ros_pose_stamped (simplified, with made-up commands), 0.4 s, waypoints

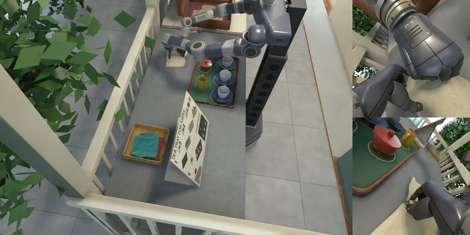R 509 -90 14, 10 1 -99, -4 100 1, 0, tips 16 39 123, 16 55 124, 7 45 63, -10 43 56, -22 42 51. L 607 -92 19, 6 1 -100, -6 100 0, 55, tips 15 1 124, 15 -95 126, 6 -43 74, -10 -40 66, -22 -39 60. Base. Camera 288 1349 1270, 11 -56 -82, -98 -19 0
right_pose: {position: {x: 0.5089, y: -0.0898, z: 0.0144}, orientation: {x: -0.021, y: 0.998, z: 0.006, w: 0.052}}
right_gripper: {position: 0.0000}
right_thumb: {thumb_x: 0.0157, thumb_y: 0.0393, thumb_z: 0.1229}
right_index: {index_x: 0.0164, index_y: 0.0551, index_z: 0.1242}
right_middle: {middle_x: 0.0069, middle_y: 0.0451, middle_z: 0.0629}
right_ring: {ring_x: -0.0103, ring_y: 0.0429, ring_z: 0.0558}
right_little: {little_x: -0.0218, little_y: 0.0417, little_z: 0.0511}
left_pose: {position: {x: 0.6072, y: -0.0925, z: 0.0190}, orientation: {x: -0.030, y: 0.999, z: 0.003, w: 0.030}}
left_gripper: {position: 0.0549}
left_thumb: {thumb_x: 0.0152, thumb_y: 0.0007, thumb_z: 0.1243}
left_index: {index_x: 0.0149, index_y: -0.0950, index_z: 0.1256}
left_middle: {middle_x: 0.0063, middle_y: -0.0435, middle_z: 0.0742}
left_ring: {ring_x: -0.0097, ring_y: -0.0399, ring_z: 0.0657}
left_little: {little_x: -0.0217, little_y: -0.0388, little_z: 0.0596}
base: {forward: 0.0000, left: 0.0000, turn_left: 0.000}

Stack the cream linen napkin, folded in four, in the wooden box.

right_pose: {position: {x: 0.5089, y: -0.0896, z: 0.0141}, orientation: {x: -0.021, y: 0.998, z: 0.006, w: 0.052}}
right_thumb: {thumb_x: 0.0158, thumb_y: 0.0453, thumb_z: 0.1210}
right_index: {index_x: 0.0172, index_y: 0.0505, index_z: 0.1229}
right_middle: {middle_x: 0.0068, middle_y: 0.0445, middle_z: 0.0633}
right_ring: {ring_x: -0.0104, ring_y: 0.0431, ring_z: 0.0554}
right_little: {little_x: -0.0213, little_y: 0.0417, little_z: 0.0511}
left_pose: {position: {x: 0.6068, y: -0.0922, z: 0.0123}, orientation: {x: -0.030, y: 0.999, z: 0.002, w: 0.030}}
left_thumb: {thumb_x: 0.0153, thumb_y: 0.0001, thumb_z: 0.1243}
left_index: {index_x: 0.0150, index_y: -0.0949, index_z: 0.1256}
left_middle: {middle_x: 0.0063, middle_y: -0.0435, middle_z: 0.0743}
left_little: {little_x: -0.0216, little_y: -0.0387, little_z: 0.0597}
